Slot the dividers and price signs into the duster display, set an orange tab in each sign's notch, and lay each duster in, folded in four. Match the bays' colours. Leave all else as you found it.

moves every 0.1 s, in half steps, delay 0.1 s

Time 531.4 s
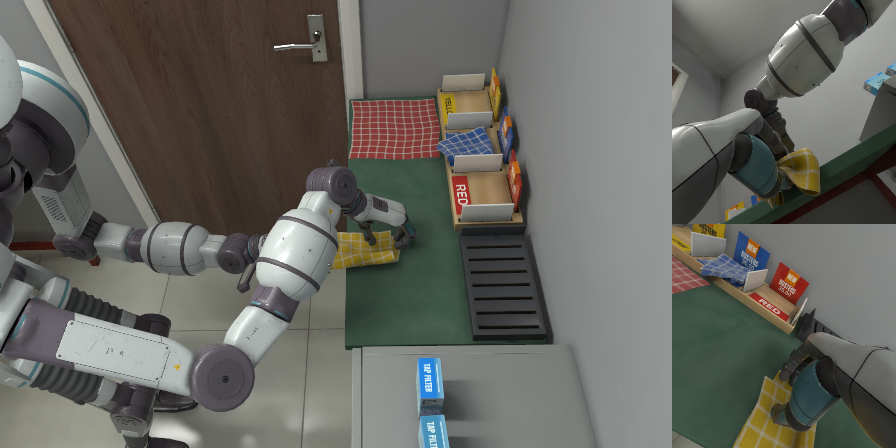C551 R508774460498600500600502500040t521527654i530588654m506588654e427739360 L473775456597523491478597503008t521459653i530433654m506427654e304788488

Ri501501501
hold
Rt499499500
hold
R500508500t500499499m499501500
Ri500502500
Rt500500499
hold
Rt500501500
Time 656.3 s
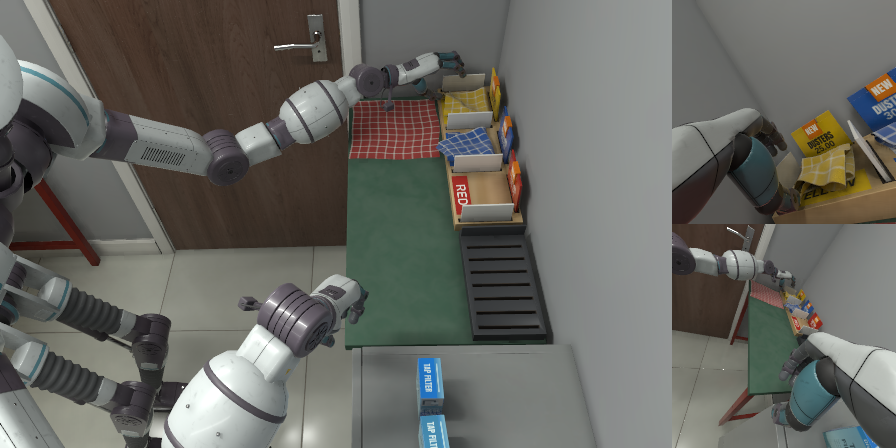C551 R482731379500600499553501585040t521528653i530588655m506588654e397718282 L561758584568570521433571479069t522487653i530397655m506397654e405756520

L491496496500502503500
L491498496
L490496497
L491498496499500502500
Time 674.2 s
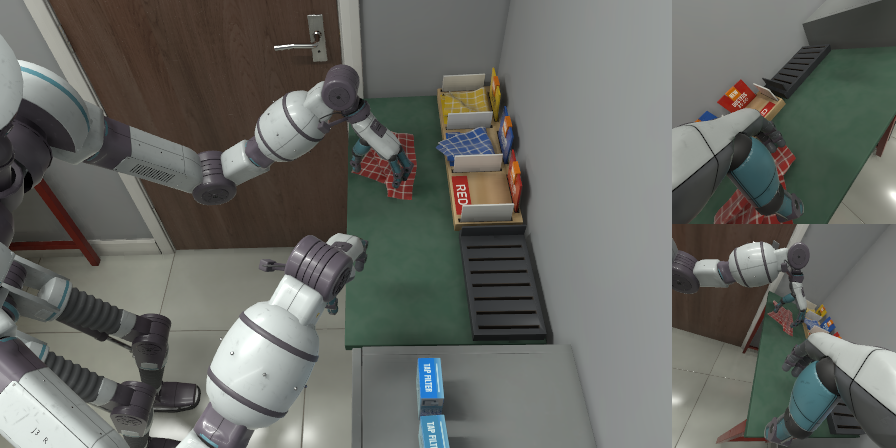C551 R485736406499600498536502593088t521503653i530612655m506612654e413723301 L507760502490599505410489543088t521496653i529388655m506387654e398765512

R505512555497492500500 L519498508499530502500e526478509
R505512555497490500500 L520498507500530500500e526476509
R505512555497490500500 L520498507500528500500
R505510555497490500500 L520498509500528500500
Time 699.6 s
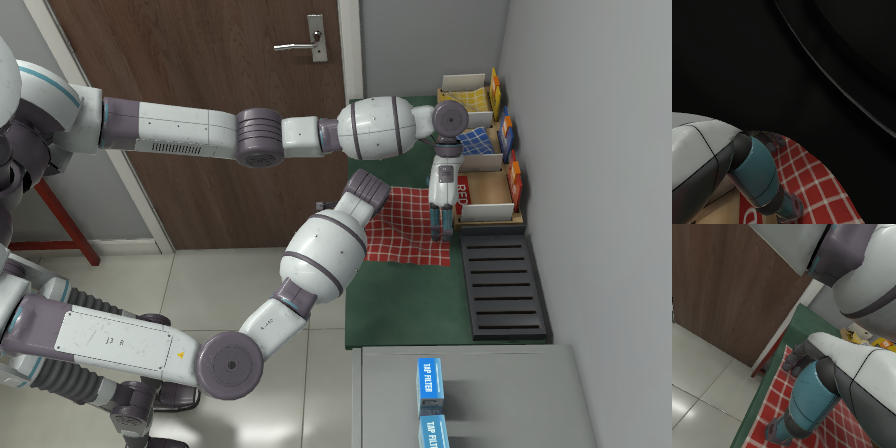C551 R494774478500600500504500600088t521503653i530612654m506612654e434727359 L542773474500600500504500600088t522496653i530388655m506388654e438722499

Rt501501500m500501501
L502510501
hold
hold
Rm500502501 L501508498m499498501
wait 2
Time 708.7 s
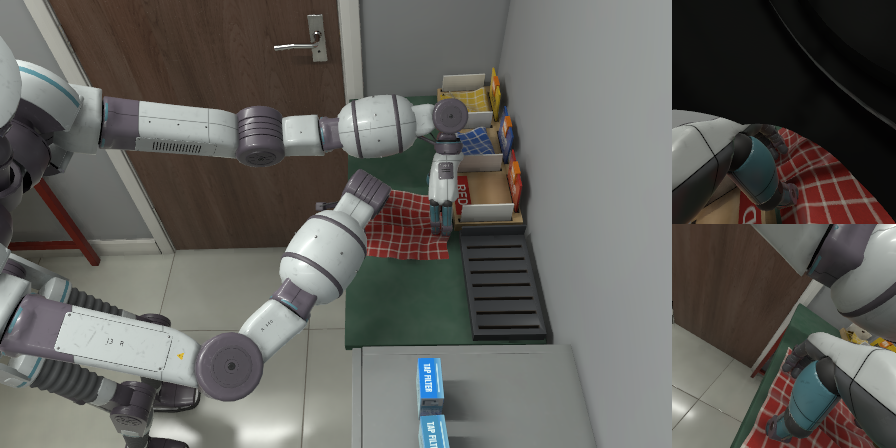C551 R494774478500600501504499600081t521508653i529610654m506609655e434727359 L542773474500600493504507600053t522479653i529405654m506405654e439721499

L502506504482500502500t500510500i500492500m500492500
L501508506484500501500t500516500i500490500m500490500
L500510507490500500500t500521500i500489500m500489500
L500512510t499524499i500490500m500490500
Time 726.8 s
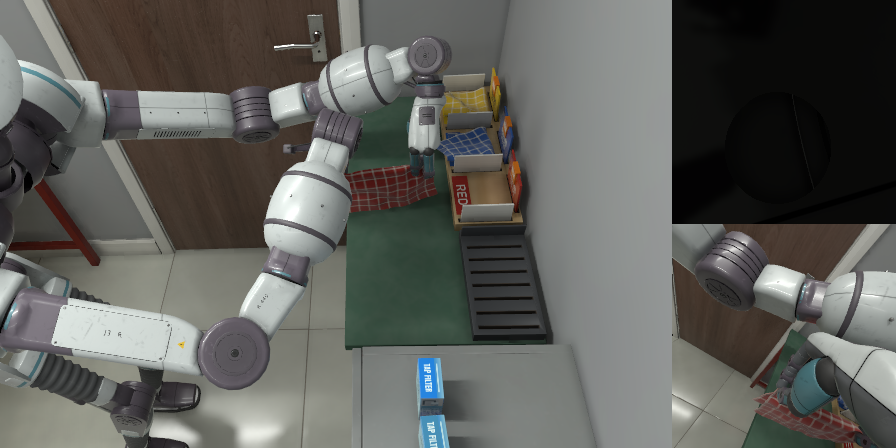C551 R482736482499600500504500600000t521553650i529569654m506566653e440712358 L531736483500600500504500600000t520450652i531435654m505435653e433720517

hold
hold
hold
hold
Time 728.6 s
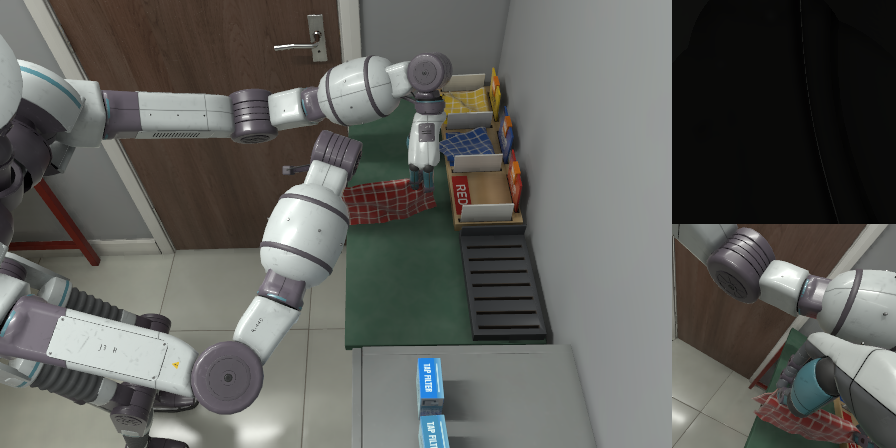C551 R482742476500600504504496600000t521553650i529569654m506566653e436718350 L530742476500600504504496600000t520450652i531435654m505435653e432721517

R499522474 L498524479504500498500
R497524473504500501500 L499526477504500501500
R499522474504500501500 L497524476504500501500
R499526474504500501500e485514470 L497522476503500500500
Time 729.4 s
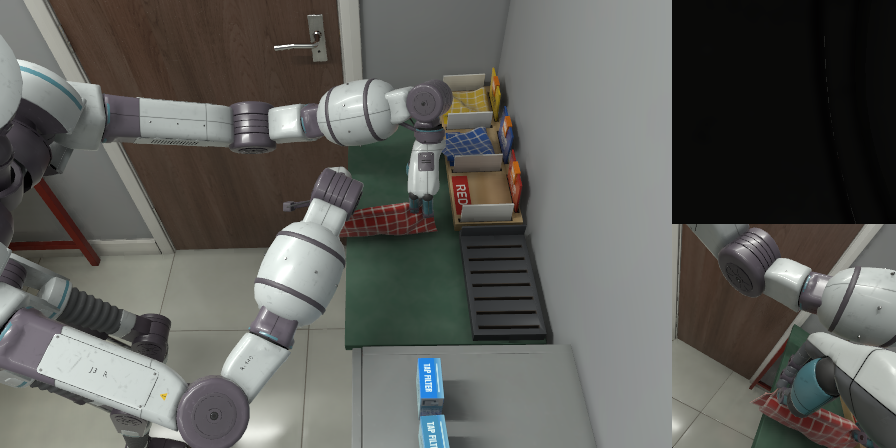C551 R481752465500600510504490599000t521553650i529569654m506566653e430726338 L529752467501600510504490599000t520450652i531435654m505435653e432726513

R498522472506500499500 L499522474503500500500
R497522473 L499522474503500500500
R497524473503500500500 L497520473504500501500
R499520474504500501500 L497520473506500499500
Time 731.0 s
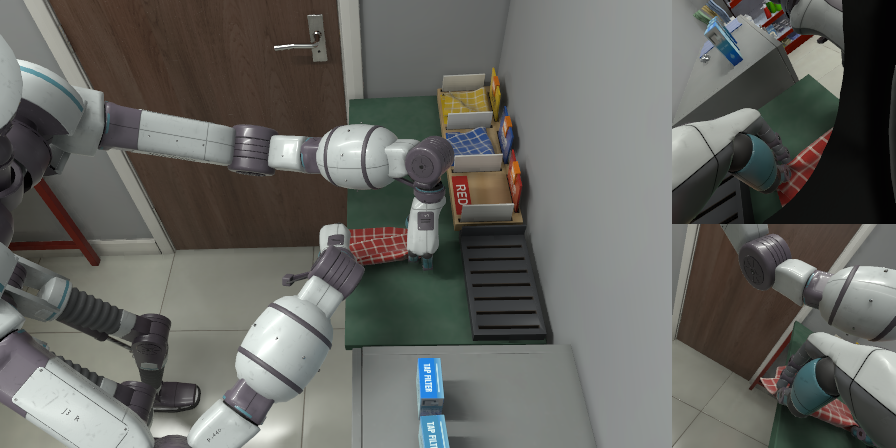C551 R479768440501598522504478597000t521553651i529569654m506566653e412739316 L527768444501598522504478597000t520450652i531435654m505435653e432732500

R497510476 L499506474503500500500
R498508482 L498506482
R499504487 L498504489
L499504494500500500500
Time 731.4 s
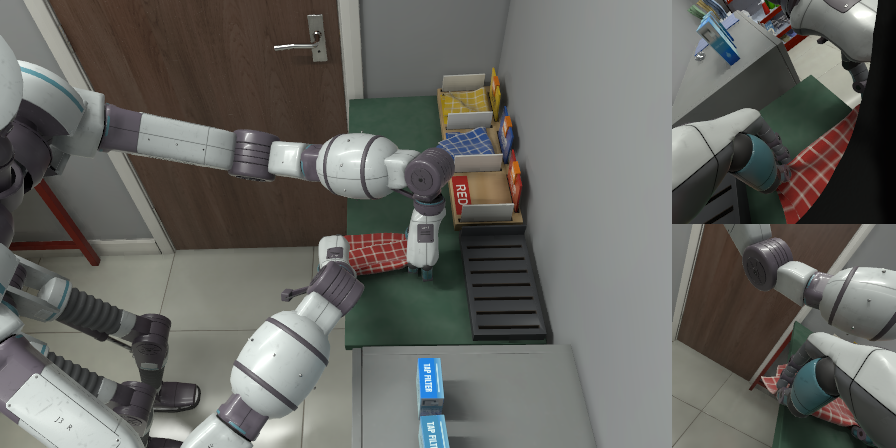C551 R478770435501597524504476597000t521553651i529569654m506566653e409739312 L527770438501597524504476597000t520450652i531435654m505435653e433733496

hold
hold
hold
Rt504522490i500482492m500494496 Lt505473488i498519491m501507496
Rt502504497i501496497m500505499 Lt503492496i499503497m501495499
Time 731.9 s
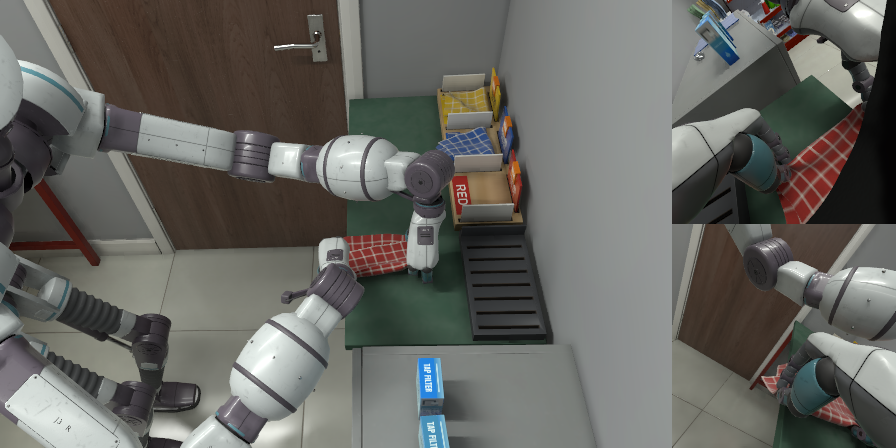C551 R478771434501597524504476597000t521553651i529569654m506566653e409739311 L527770438501597524504476597000t520450652i531435654m505435653e433733496

Rt501483502i501512500m500516501 Lt502513501i500484500m501484501
Rt500476503i501518501m500517501 Lt503521501i502479500m501480501
Rt500475503i500519502m500517502 Lt502525502i501478500m500482501
Rt500487501i500509501m500508501 Lt500513501i500489500m500491501
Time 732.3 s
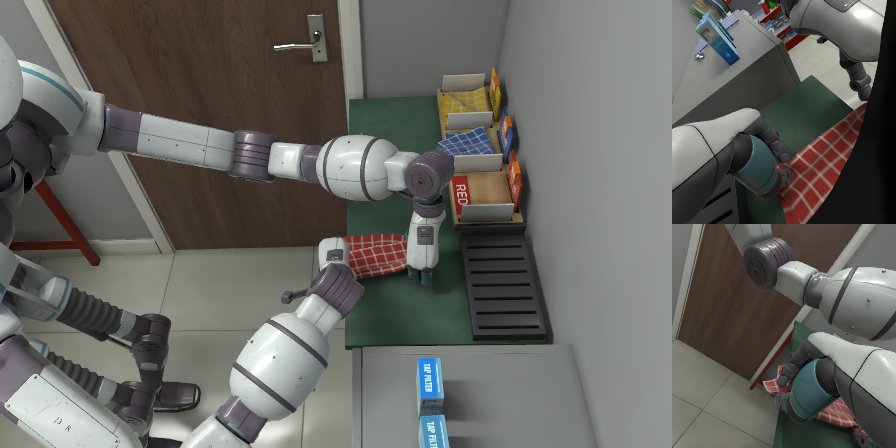C551 R478770434501597524504476597018t522541652i530579654m506579654e409739311 L527770438501597524504476597017t521459652i529423654m506421654e433733496

Rt500496500 Lt500504501i500497501
Lt500499500
Rt500501500 Li500501500
hold
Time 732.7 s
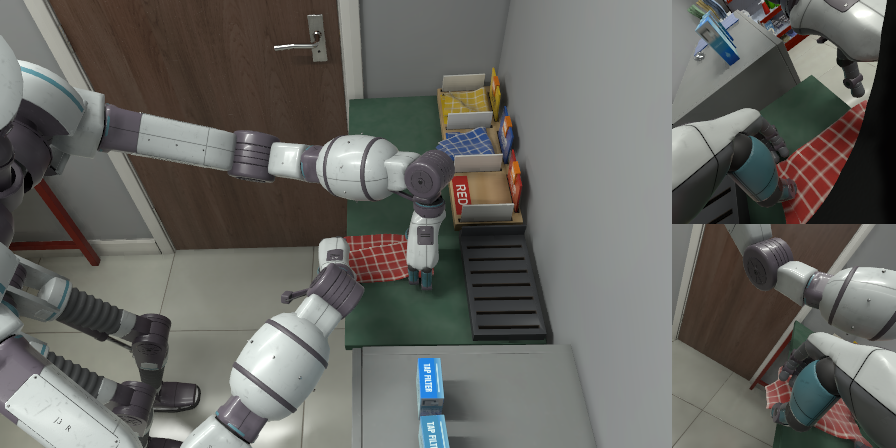C551 R478770434501597524504476597039t521528653i530588655m506587655e409739311 L527770438501597524504476597039t521472653i530412655m506412655e433733496

Li500501500
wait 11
R500496500 L500496500
R502492501498500499500 L499490502497500500500
R502484501496500499500 L500482503494500501500
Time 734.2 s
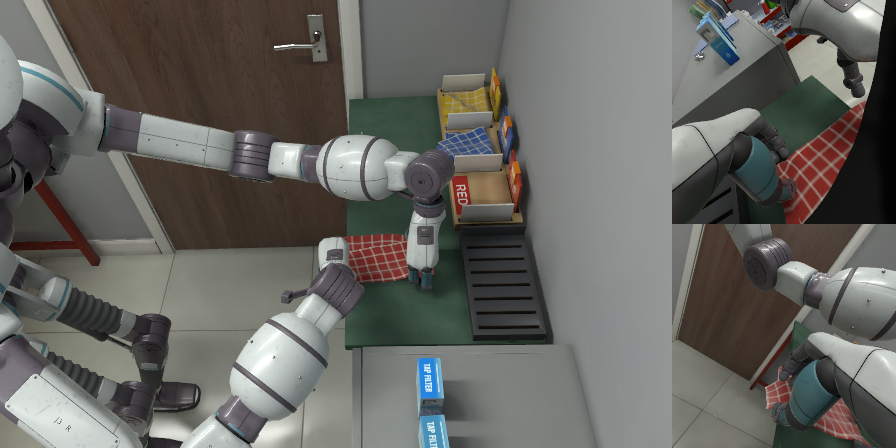C551 R478770434501597524504476597038t522529653i530588655m506587655e409739311 L527770438501597524504476597038t521471653i530413655m506412655e433733496

R500480503493502500500 L500478503492500501500
R502476504492502501500 L501474506490500500500
R504474505489500502500 L499474509489500502500
R508476506487500501500 L498480513486500502500
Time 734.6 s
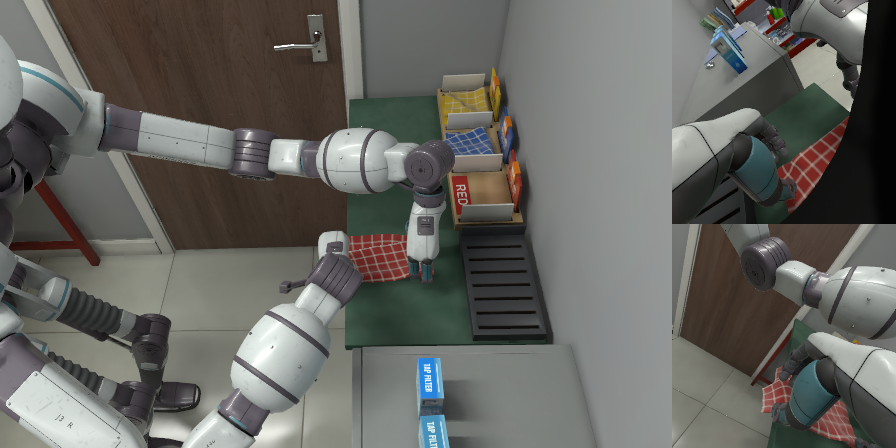C551 R479766435501598518505481598038t522529653i530588655m506587655e412736312 L527765438501599517504483598038t521471653i530413655m506412655e433733497

R513484509484500501500 L497486518482500502500
R518490513483500500500 L497492522480500501500
R522492518482500502500 L496496527477500501500
R522498518480500501500 L496500529474500501500
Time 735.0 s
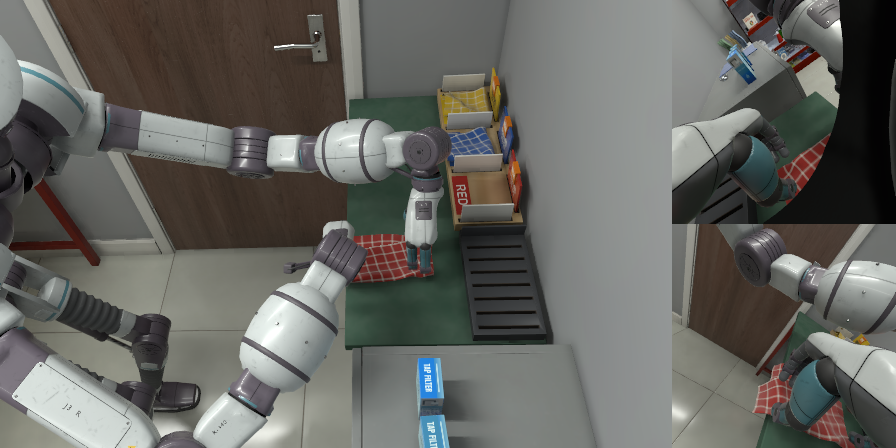C551 R482762436501600507504493600038t522529653i530588655m506587655e418730316 L526762442500600504504496600038t521471653i530413655m506412655e431734501

R524500517478500499500 L495502531474500501500
R523500516480500501500 L496502529477500501500
R520500514484500501500 L495502524482500502500
R515502510487500501500 L496502517486500502500
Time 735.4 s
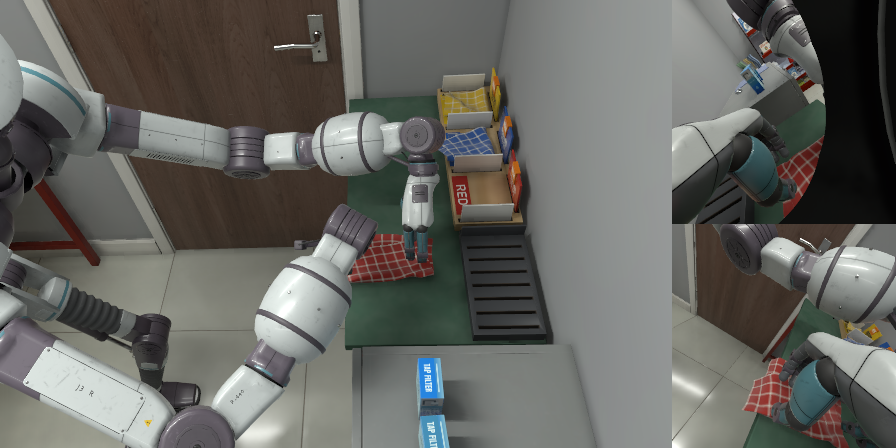C551 R487762439500600492504508600038t522529653i530588655m506587655e426724325 L525762447500599486504514599038t521471653i530413655m506412655e427739505

R511500505491500499500 L497500510490500500500
R506500502496500499500
R502500501
L500500500
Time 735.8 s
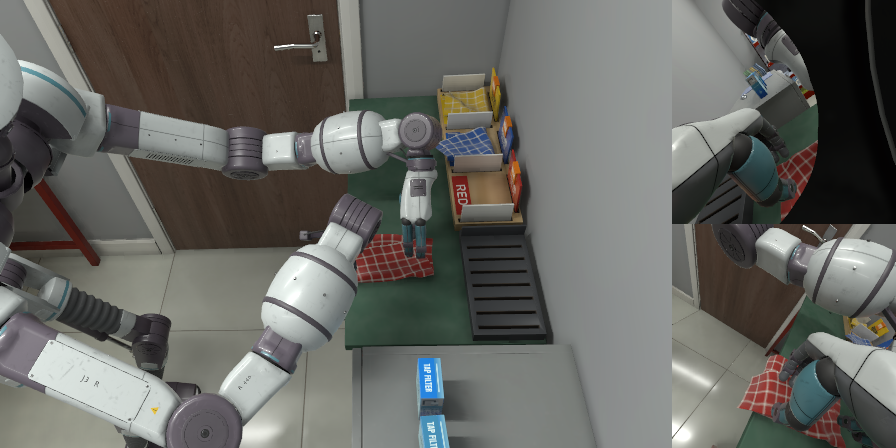C551 R489763440499599487504513599038t522529653i530588655m506587655e430722330 L524762449499598480504520598038t521471653i530413655m506412655e425741506

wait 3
Rt500496500i500503500m500504500 L498502499t500504501i500496500m500497500
R500502500497500500500t500493500i500507500m500507500 L497504498t500507501i500493500m500493500
R500504503496500499500t500490500i500510500m500510500 L497506498499500502500t500510500i500490500m500490500
R500504503494500501500t500489500i500511500m500511500 L497508498t500511500i500489500m500489500
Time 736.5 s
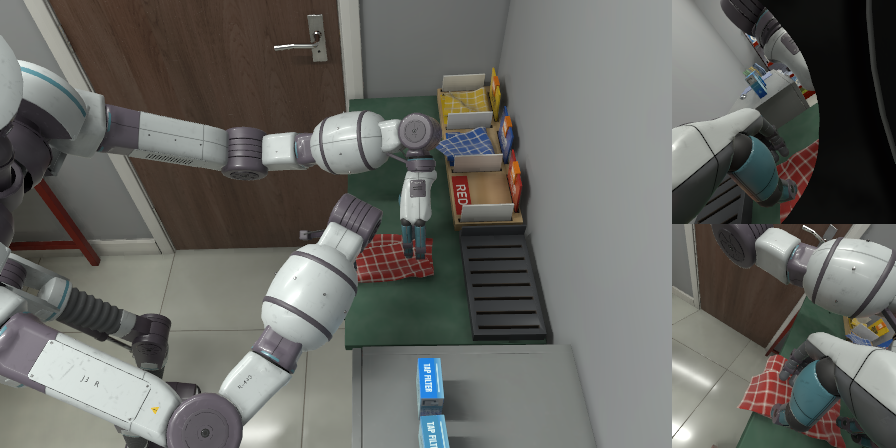C551 R489763440499599486504514599045t521526653i530591655m506591655e430722330 L524762449499598480504520598044t521474654i530410655m506409655e425741507

R500506503493500500500t500490500i500509500m500509500 L495512497t500510500i500490500m500491500
R502508501493500500500m500506500 L495514497
R500510503494500501500 L495514497
R500512503496500499500 L497514498
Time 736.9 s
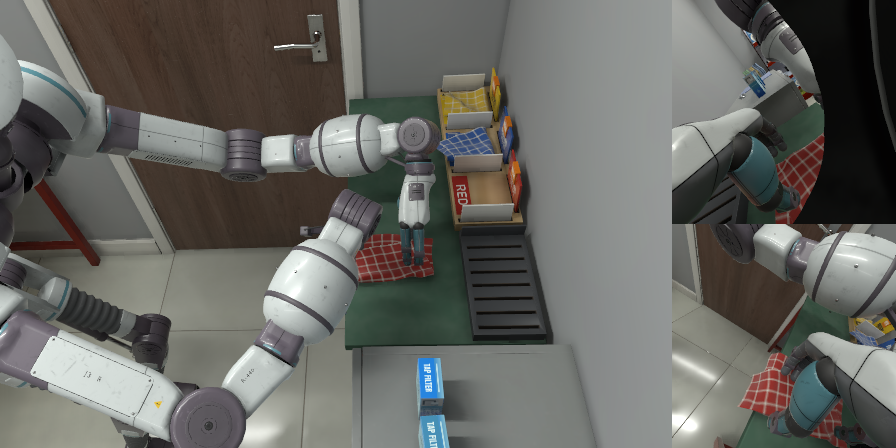C551 R489764441499598481504519598068t521514653i530602655m506602655e431721332 L523765448499598479504521598068t521486654i530397655m506398655e424742506

R500518503 L498516499
R500520503 L500518500
R500520500499500502500e499500502 L501516498
R500516500 L501512498
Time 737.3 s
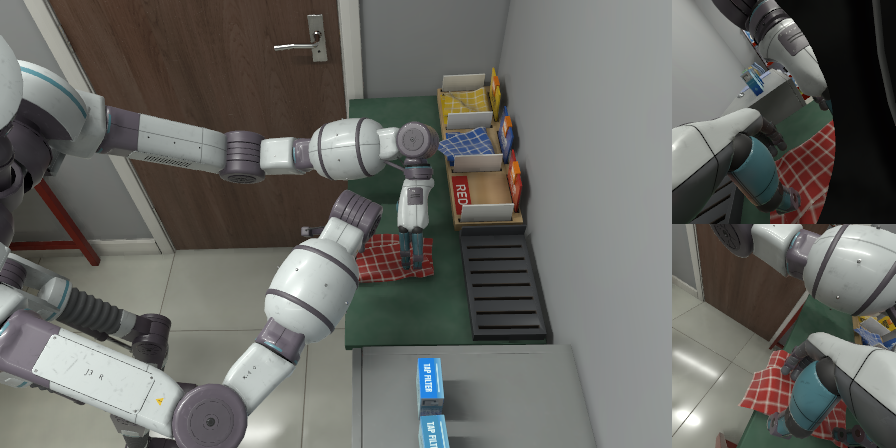C551 R489768441500598480504520598070t521513653i530603655m506603655e431722333 L523768448499598479504521598070t521487654i530397655m506397655e423743506

R500510500 L500508500
R500510500 L499508502
hold
hold
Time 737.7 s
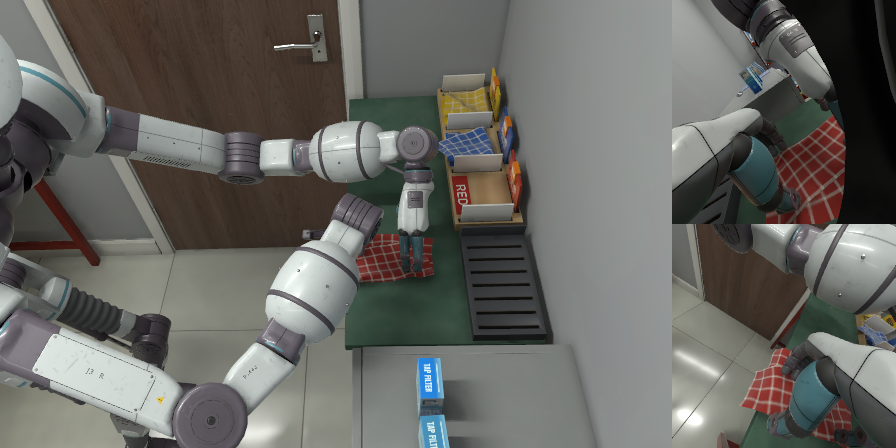C551 R489770441499598479504521598070t521513653i530603655m506603655e431722334 L523770448499598479504521598070t521487654i530397655m506397655e423744506

hold
R500500500
R498502499 L501502498
R498504499 L501504498
R500506500 L500506497
R501506498 L498506499
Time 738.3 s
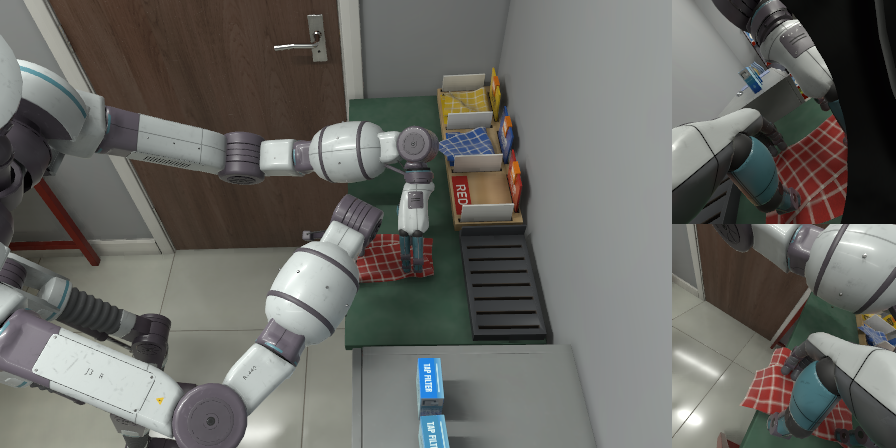C551 R489771441499598479504521598070t521513653i530603655m506603655e431722334 L523771448499598479504521598070t521487654i530397655m506397655e423744506

hold
R501504498 Lt501500500
Lt501500499
hold
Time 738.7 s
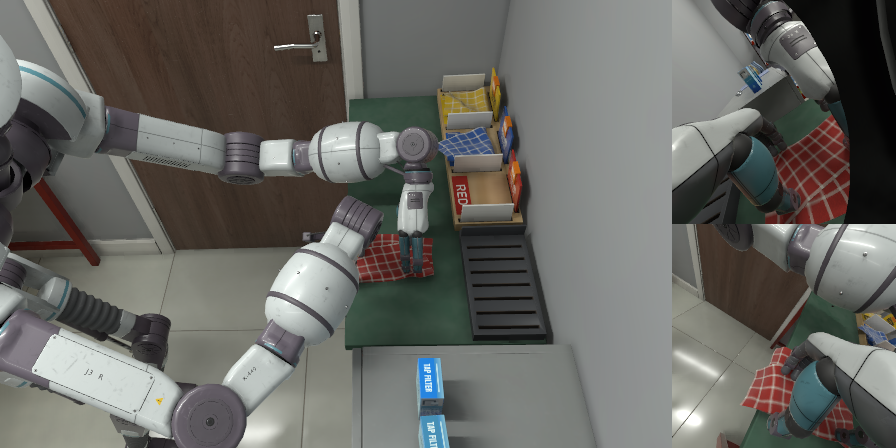C551 R489771441499598479504521598070t521513653i530603655m506603655e430722333 L523771448499598480504520598070t521488653i530397655m506397655e423744506

hold
R500506500
hold
R501504498
R501504498 Lt502499501
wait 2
R502504501
R503504502 L503506500
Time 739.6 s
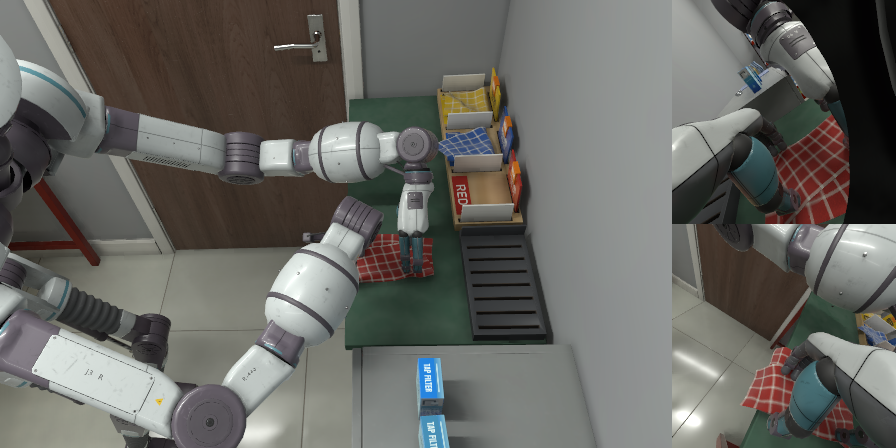C551 R489772441499598480504520598070t521513653i530603655m506603655e430722333 L523771448499598480504520598070t521487653i530397655m506397655e423744506

R504504505i501501499 L504506501t502499500
R506506509m501500499 L504506501
R508506513 L507506500
R510504514m500502500 L509504501
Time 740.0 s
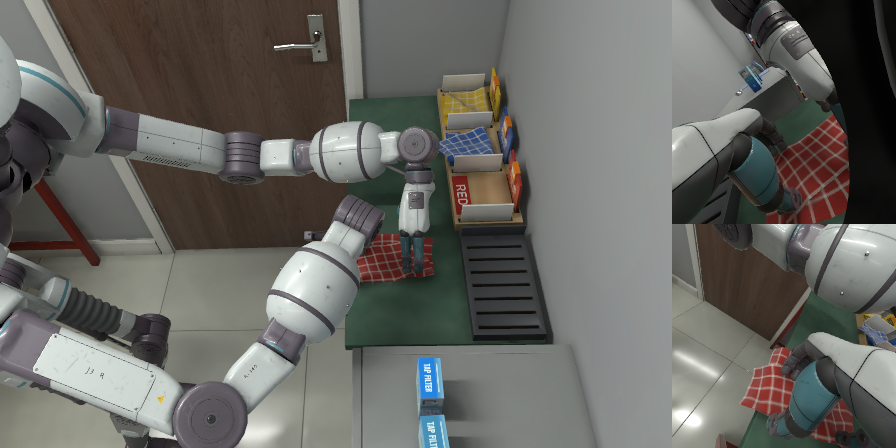C551 R490772442499598479504521598069t521513653i531601654m506602654e431722335 L523771448499598480504520598069t523487653i530397655m506397655e423743505

R510504517i499503501 L510504503t499500500
R512506518i499504501 L510506503
R512506518i499505501m500502501 L510506503t497501500
R513508516 L512506504t495502500
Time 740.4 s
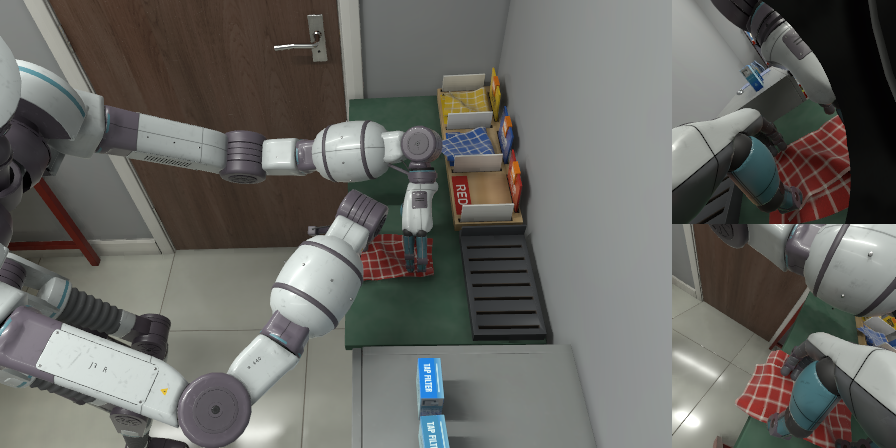C551 R491772445499598479504521598068t521513653i530600654m506603654e432722338 L525771448498598480503520598068t525486653i530397655m506397655e424742504

R512508518i499506501 L515506503
R512508518i500507500 L513506502t495503500
R512508518 L512506504t494503500
R510508514i500508500 L509506504
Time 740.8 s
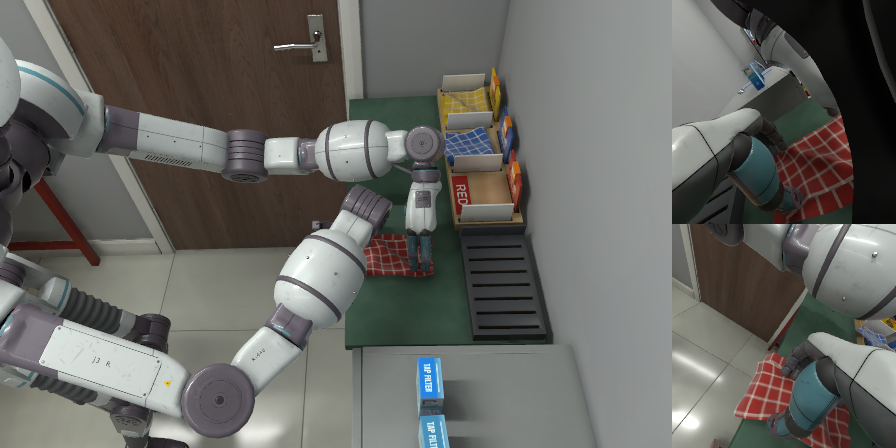C551 R493772449499598480504520598069t521513653i530600655m506603654e433722342 L527771448499598480503520598068t524486653i530397655m506397655e426740504

R508508513i500508500m499502500 L509508504t494503499
R507508510 Lt495503499
Ri500508500 L506506502
Lt496504500
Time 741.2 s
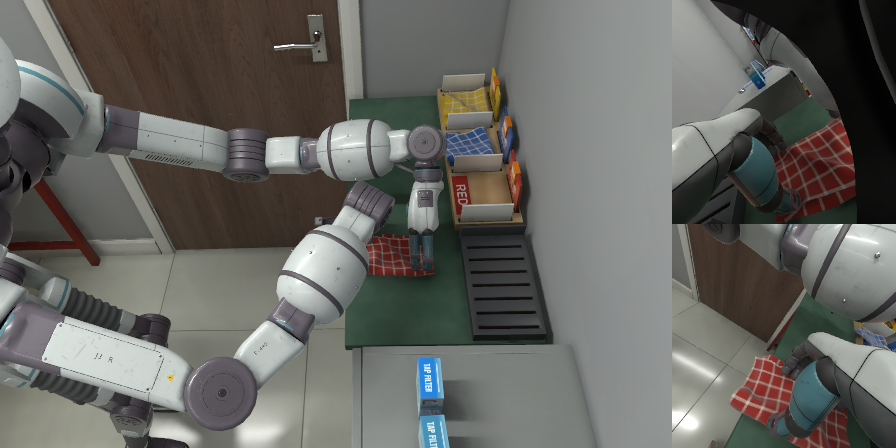C551 R495772451499598480504520598070t521513653i530602654m506604654e434722345 L528771449499598480503520598069t521486653i530397655m506397655e427739503

Ri499508500
Lt498503500
Rm500501501 Lt498503500
R502508504i500508500
R505508506 L505506503t499503500
R507508507 L508508506
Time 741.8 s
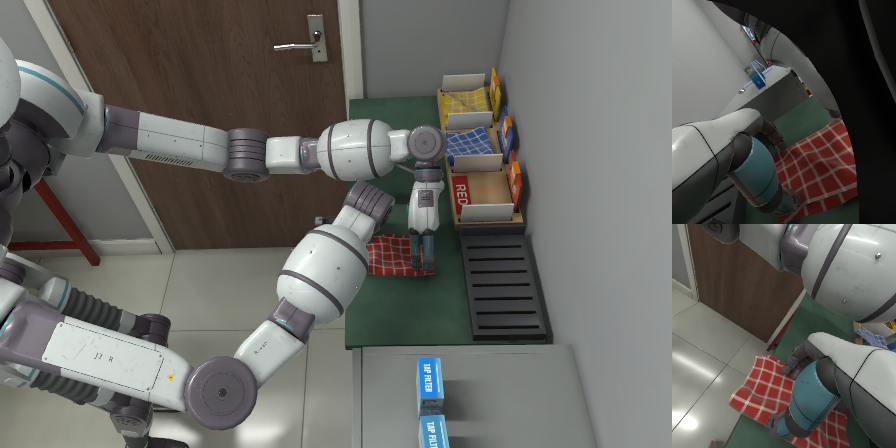C551 R495771451499598480504520598071t521513653i529604655m505604655e434721345 L529771449499598480503520598070t520487653i530397655m506397655e427739503

R509508509i500506500m500501500 L511508508
R510508510 L511506508
R509508509m501500500 L510506507
R505508506i500505500 L508508506
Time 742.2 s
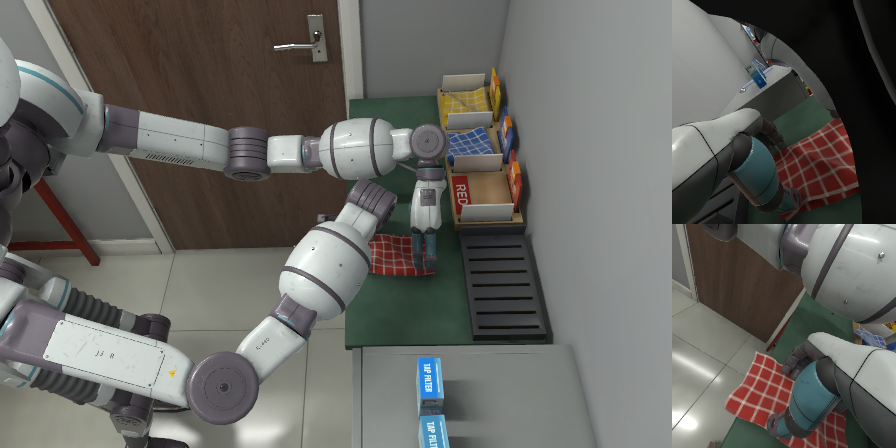C551 R496771453499598480504520598071t521513653i530605655m506604655e435721347 L530771450499598480503520598068t522486653i530397655m506397655e428738503

Ri500504500 Lt497505500
R503508502
Rm499500499
Ri500503500
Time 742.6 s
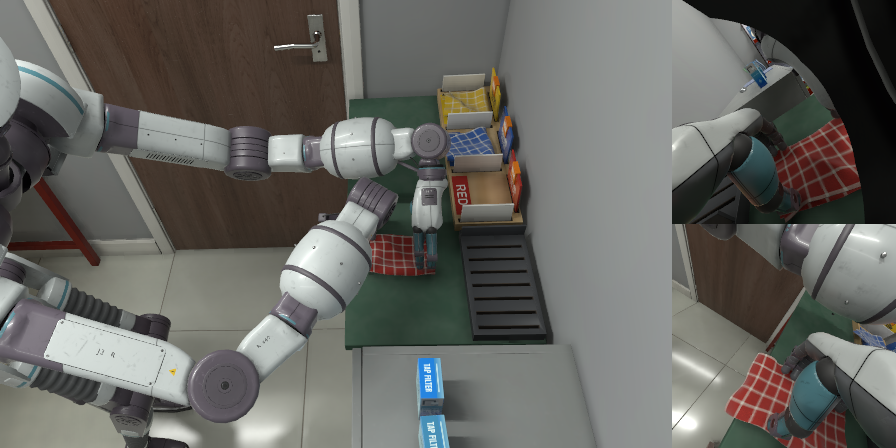C551 R496771453499598480504520598071t521513653i530605655m506603655e435721348 L531771450499598480503520598069t522487653i530397655m506397655e429737502

hold
Lt496505500
Ri499503500
Ri499502500
R502500501 L503506502
R502488501 L503502502
R501468498i500501500 L502498501t496505500
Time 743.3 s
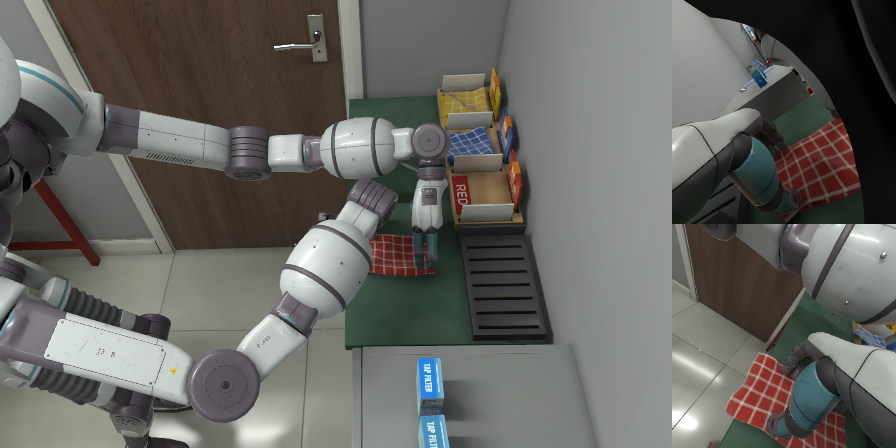C551 R496771453499598480504521598071t521513653i529606655m505603654e435721348 L531771450499598480503520598070t521487653i530397655m506397655e429737502

R501450496i500498500 L500492503
R496446478503504500500 L499484502
R488450455506508499500i500498500 L499480502t501499500
R484458437506512499500 L498482499498498499500t503496500
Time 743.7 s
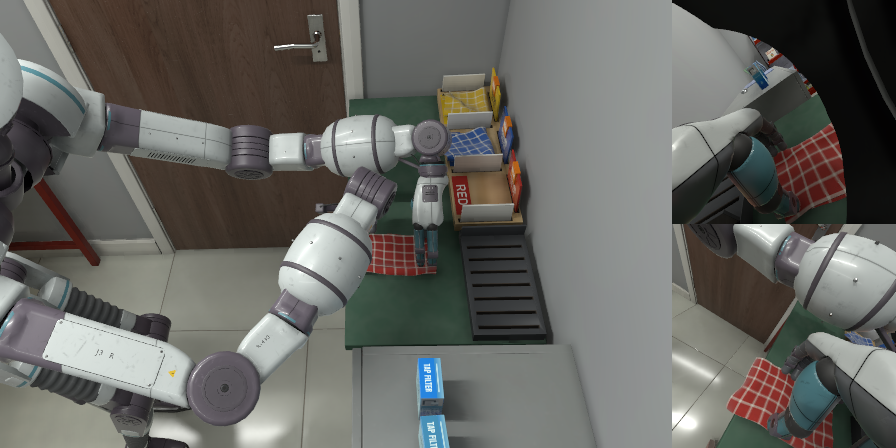C551 R496761450499598480506520598071t521513653i529604655m505603654e436718345 L531769451499598479504521598074t518492654i530397655m506397655e429736503

R485458431507512500500e480492425 L498484499
R485462431507512500500e478492423 L497486500500496500500
R485460431507512500500 L498486503499494502500t501499500
R484464430506512502500 L496490502497494500500
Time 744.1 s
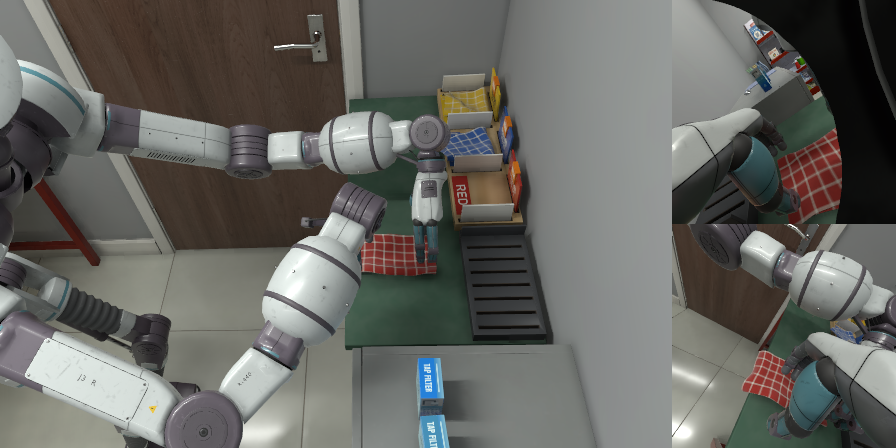C551 R493752435499599486515514598071t521513653i529604655m505603654e432716329 L531765450500598479501521598071t521488653i530397655m506397655e428737504

R485462428506512499500 L497488500498494499500
R486466426506514499500 L497490500500494500500
R486472424506516499500 L497488500498494499500
R486476424504518501500 L497490500497492500500
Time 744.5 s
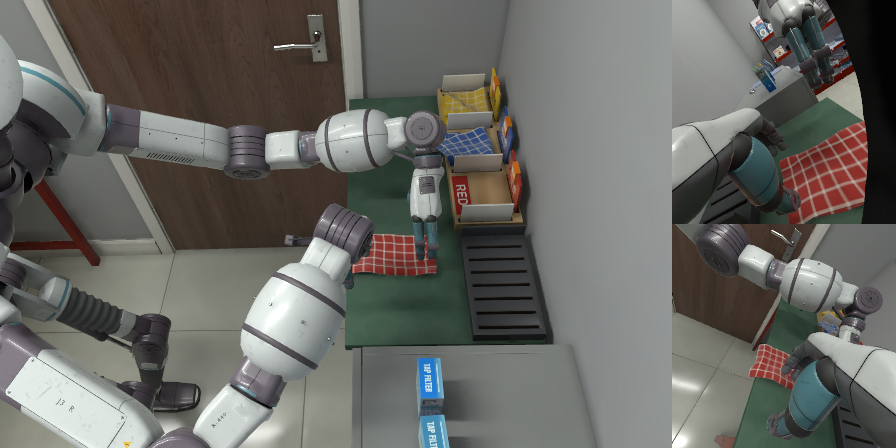C551 R490744420499600491525509596071t521513653i529604655m505603654e424716313 L530762451501598478497522598070t521488653i530397655m506397655e427739505

R486476424504518501500e457488430 L494492501497492500500
R486476424506516499500 L496490502497492500500
R487476422504516498500 L496490502498494499500
R485478421504518498500 L496490502498494499500
